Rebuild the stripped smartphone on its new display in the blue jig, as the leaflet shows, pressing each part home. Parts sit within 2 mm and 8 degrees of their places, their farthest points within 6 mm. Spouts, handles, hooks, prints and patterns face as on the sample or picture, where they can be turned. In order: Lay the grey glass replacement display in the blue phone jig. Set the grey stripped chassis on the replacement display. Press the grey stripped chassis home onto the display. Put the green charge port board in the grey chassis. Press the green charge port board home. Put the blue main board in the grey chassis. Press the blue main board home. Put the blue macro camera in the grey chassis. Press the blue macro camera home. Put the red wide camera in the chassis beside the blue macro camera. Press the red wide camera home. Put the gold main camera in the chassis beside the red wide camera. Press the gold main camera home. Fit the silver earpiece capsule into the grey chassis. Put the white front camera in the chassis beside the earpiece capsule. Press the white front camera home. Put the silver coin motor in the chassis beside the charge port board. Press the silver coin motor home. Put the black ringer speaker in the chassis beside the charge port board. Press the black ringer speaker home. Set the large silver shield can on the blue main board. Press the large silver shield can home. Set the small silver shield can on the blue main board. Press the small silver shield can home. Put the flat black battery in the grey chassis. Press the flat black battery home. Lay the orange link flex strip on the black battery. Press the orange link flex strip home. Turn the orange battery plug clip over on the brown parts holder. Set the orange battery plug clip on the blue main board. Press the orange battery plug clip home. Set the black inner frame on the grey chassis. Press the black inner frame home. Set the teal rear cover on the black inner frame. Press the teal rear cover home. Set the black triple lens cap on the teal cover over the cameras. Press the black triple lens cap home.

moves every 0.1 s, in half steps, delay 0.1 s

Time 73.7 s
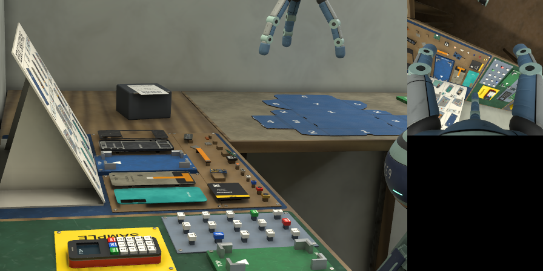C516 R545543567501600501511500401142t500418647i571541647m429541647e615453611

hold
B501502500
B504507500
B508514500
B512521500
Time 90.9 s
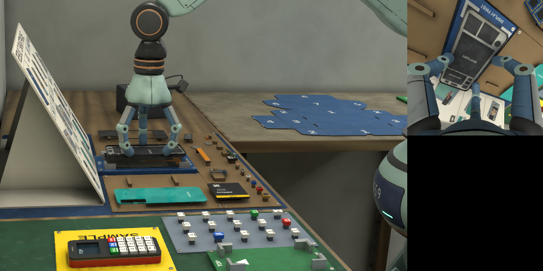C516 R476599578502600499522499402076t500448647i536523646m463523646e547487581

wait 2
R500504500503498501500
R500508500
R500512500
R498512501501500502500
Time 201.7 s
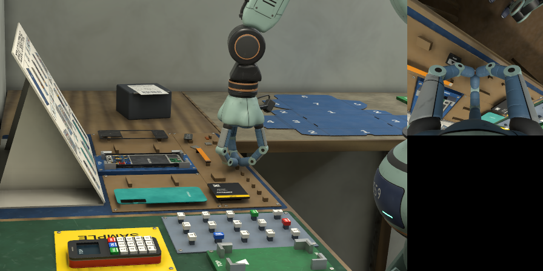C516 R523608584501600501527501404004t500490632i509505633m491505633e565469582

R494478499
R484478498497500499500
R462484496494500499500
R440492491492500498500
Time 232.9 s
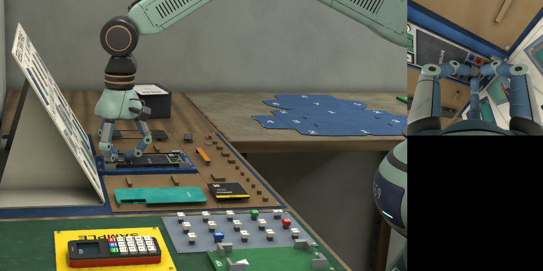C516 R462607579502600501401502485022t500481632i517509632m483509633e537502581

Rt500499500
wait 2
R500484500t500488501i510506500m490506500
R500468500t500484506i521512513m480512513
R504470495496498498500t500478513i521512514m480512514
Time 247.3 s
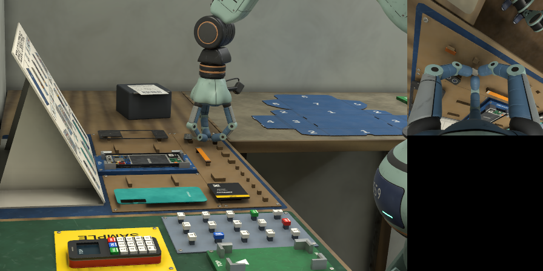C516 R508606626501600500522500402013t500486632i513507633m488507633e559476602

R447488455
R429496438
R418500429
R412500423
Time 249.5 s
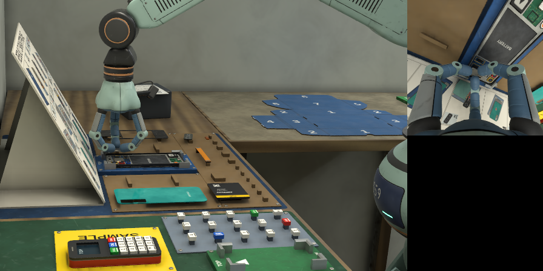C516 R461605585501600500522500402013t500485633i513506632m488507633e537502584

R500510500
R500508500
hold
R500502500
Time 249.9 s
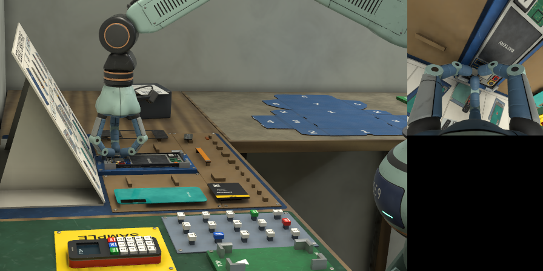C516 R461607585501600500522500402013t500485633i513506632m488507633e537503584

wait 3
Rt500501500i499500499m502499499
Rt500499500i499500500m501500500
Rt500498500i502501500m498501500
Rt500497500i503501500m497501500
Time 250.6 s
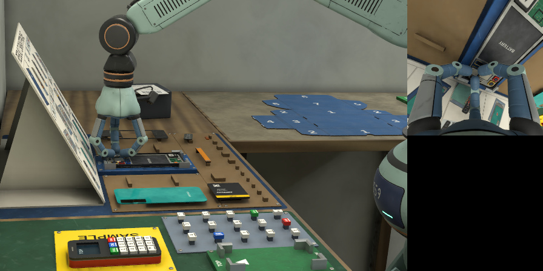C516 R461607585501600500522500402013t500485633i513507633m488507633e537503584

Rm497502500
hold
hold
hold
R500484500t500488500i509506500m490506500
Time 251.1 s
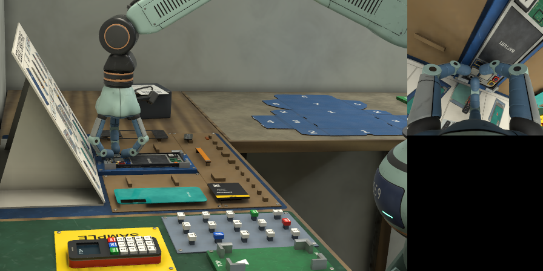C516 R461607585501600500522500402019t500483633i516508633m485509633e537503584

R500468500t500483504i520512510m480512510
R505468504502500499500t500478512i522514514m477513514
R512478511506500494500t500483513
R521484522510500489500
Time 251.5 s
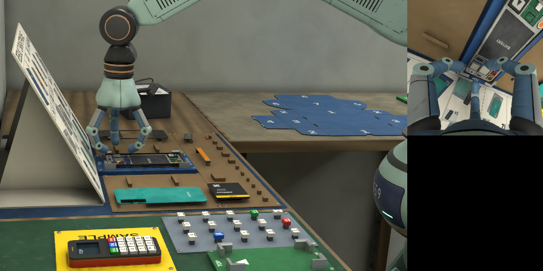C516 R461602586502600501522501403063t500463641i535519644m465520644e538500584

R528484529514500484500
R528490529514500484500t500499500
R524498523511500488500t500498500
R512500511
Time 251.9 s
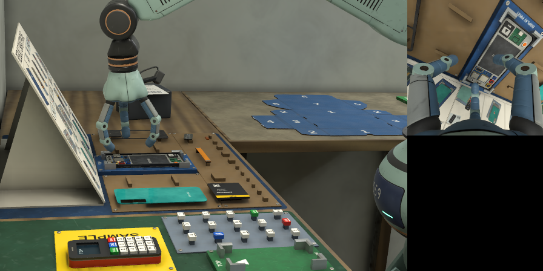C516 R467599592512599510523507403074t500456647i539522646m460523647e539500584

R504500502
hold
R500500500
hold
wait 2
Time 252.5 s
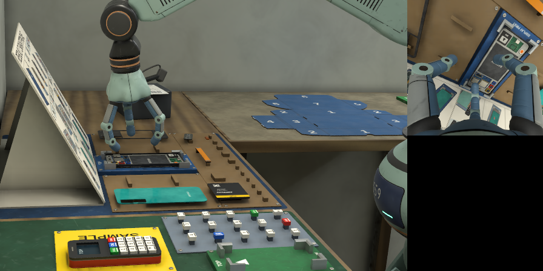C516 R468599593513598512523508403075t500455647i539522646m460523647e539500584

R500504500502500499500
R500510500
R500510500
R500508500
R500510500
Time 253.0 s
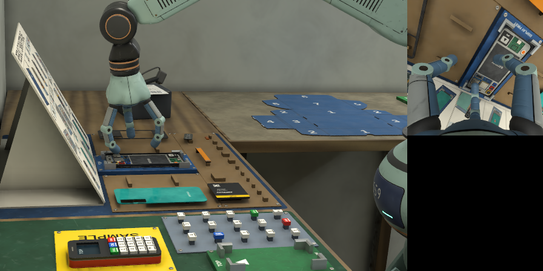C516 R468601593514598512523509403075t500455647i539522646m460523647e538501584

R500512500
R500516500
R501524502
R504530502
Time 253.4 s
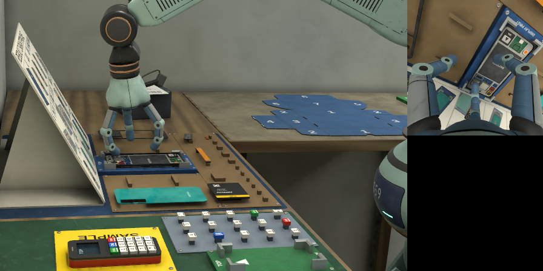C516 R468602592513598512523509403074t500455647i539522646m462522646e538501584

R504534502m497501502
R505534504m496502503
R508534505505500492500m494502504
R508532505m493503505
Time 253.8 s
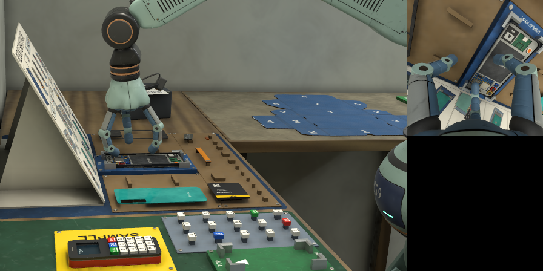C516 R467603592510599510523508403072t500455647i539522646m465521643e538501584

R508530505m492503506
R508520505m491503507
R507508503m490503507
R505498504m490504506
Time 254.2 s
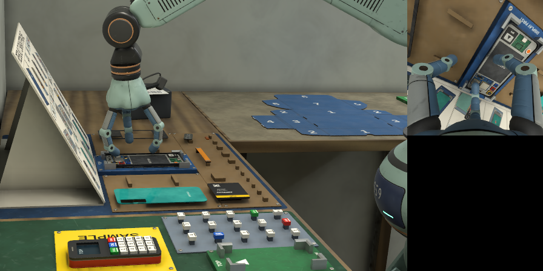C516 R468603592511599510523508403073t500455647i539522646m463522645e538501584

R504490502
R500488500m492503503
R499488498m494502501
R500492500m503499498
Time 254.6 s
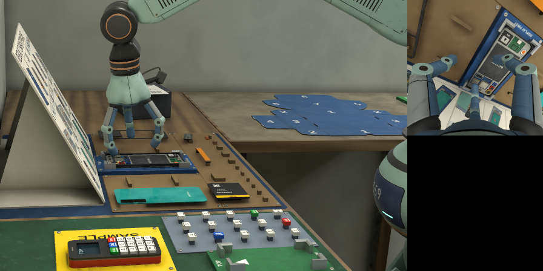C516 R468600592513598512523509403079t500455647i539522646m454525650e538500584

Rm506497497
Rm506498497
Rm503499498
hold
hold
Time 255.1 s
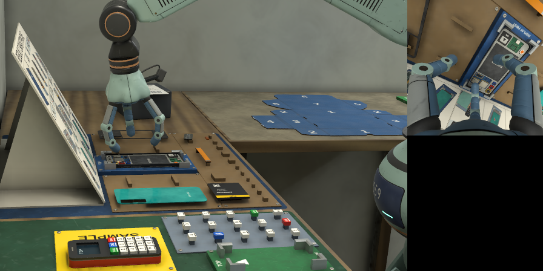C516 R468599593514598513523509403075t500455647i539522646m461523647e538500584

hold
R500500500t500498500i502501500m498501500
Rt500489502i509506502m491505502
Rt500477503i521512503m480512503
Rt500473500i527516500m473516500
Rt500477498i523513498m477513498
Rt500485497
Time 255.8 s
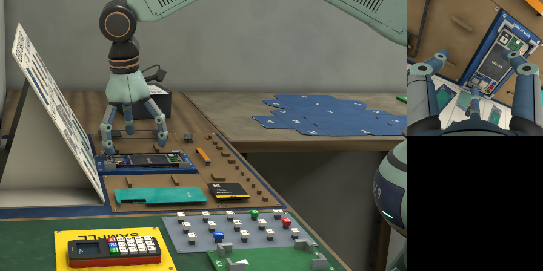C516 R468599593514598513523509403127t500430649i562536649m438536649e538500584

Rt500492498
hold
hold
hold
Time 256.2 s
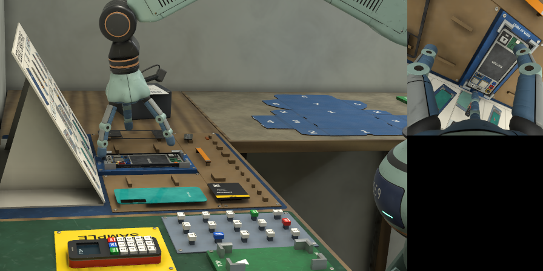C516 R468599593514598513523509403142t500418647i571541647m429541647e538500584

R510500489498510501500t500513501i490494500m510494500
R523500476498522501500t500513501
R541500457498540504500t500511500i491495499m509495499
R557502437497558507500t500506499i492495499m508496499
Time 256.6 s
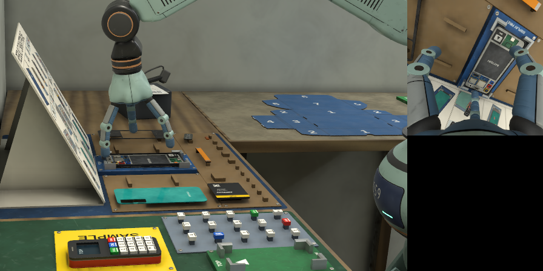C516 R471599590514598511515509402129t500428648i563536648m437536648e539498583

R570500424497570507500t500505499i491495499m509495499
R577502417497576507500t500505500i490494500m510495500
R579502416498578508500t500506500i489494500m510494500
R581502415499578510500t500507500i489494500m511494500
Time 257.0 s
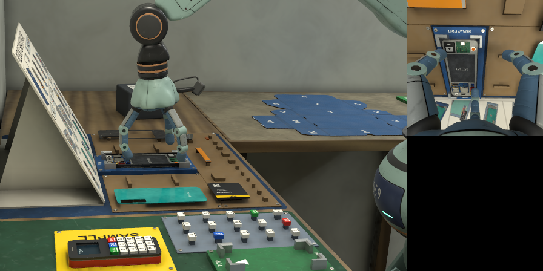C516 R487600572511599502458506409106t500436647i551529646m449530647e550483576

R580500413501578509500t500508500i489494500m510494500
R578500414500578507500t500508500i496497500m504497500
R572502420502574506500t500508500i496497500m504497500
R566502429503566505500t500508500m503498500
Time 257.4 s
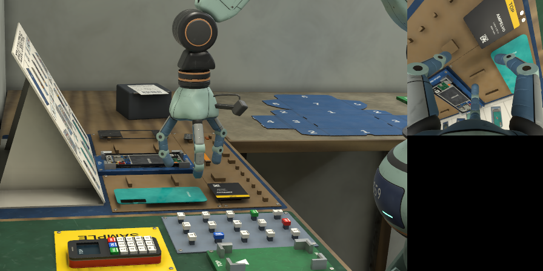C516 R502600555504600499419503442085t500445647i541524647m458524647e559475570

R547500448502548503500t500508500i497499500
R530500469501530502500t500510499i483491497m517491497
R513502487500514500500t500503500i499500500m501500500
hold
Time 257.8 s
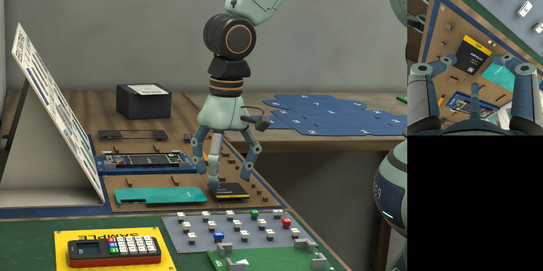C516 R513600543501600501403501476070t500455647i536521646m463521646e565471565

Rm493504501
hold
hold
hold
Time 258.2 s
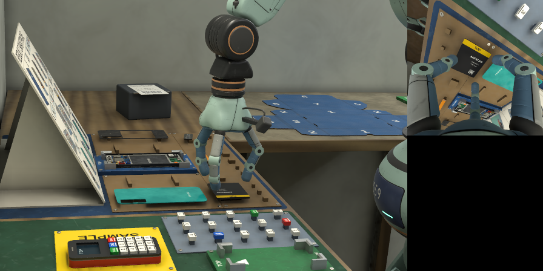C516 R513600543501600500403501477073t500455647i538522646m462522646e565471565

hold
R500504500500502500500
R501510502
R503514501
R503516501
R501514502
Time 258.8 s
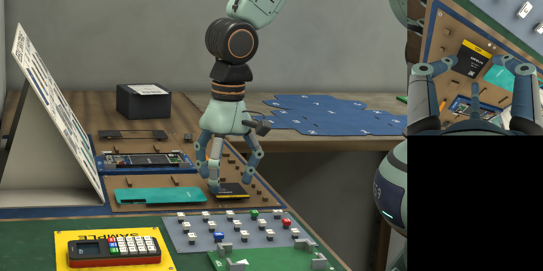C516 R514603543501600500402501478073t500455647i538522646m462522646e563473564

R498510501
R500506500
R500504500
hold
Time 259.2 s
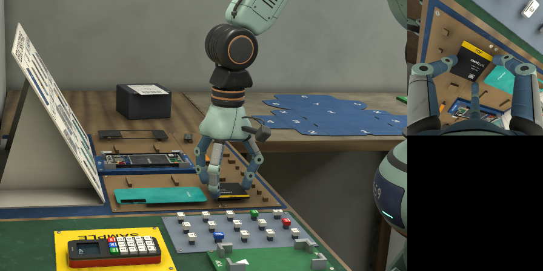C516 R514604543501600500402501478073t500455647i538522646m462522646e563473564

hold
Rt500506500i495497500m505497500
Rt500512500i490494500m510494500
Rt500512500i490494500m510494500
Rt500509500i500500499m503498500
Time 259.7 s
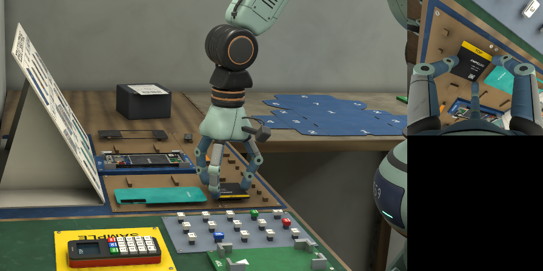C516 R514604543501600500402501478066t500460647i536521647m464521647e563473564

Rt500504498i495497498m505497498
Rt500506498i492495498m508495498
Rm508494498
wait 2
R500496500
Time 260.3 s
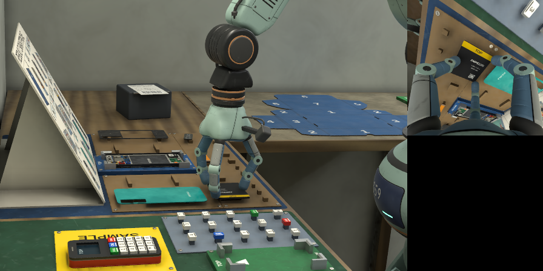C516 R514604543501600500402501478066t500460647i536521647m464521647e563473564

R500486500
R496478505500504500500
R489474512500514500500
R475482531500532500500
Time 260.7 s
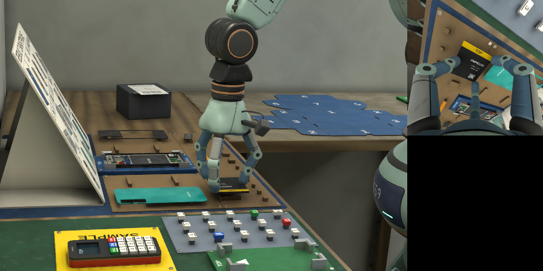C516 R513601544501600500402501481066t500460647i536521647m464521647e564472565

R459492550500550500500
R445500566499566498500
R437502576500578500500
R434502578500580500500
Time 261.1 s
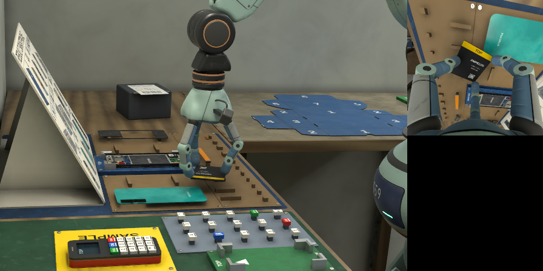C516 R503600556502600500403502522066t500460647i536521647m464521647e561473570

R432500579500582500500
R434500578502582499500
R436502577503580501500
R439502575501576502500
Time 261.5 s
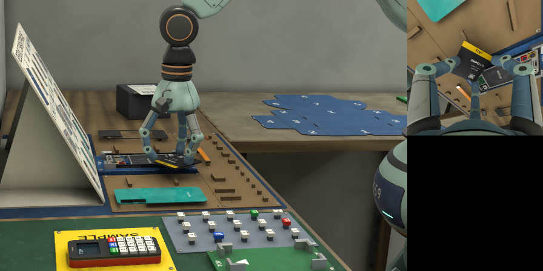C516 R489600573502600499434502575066t500460647i536521647m464521647e554479577

R445502569501570502500
R459500550501552502500
R473500529501532502500
R489500512501514502500
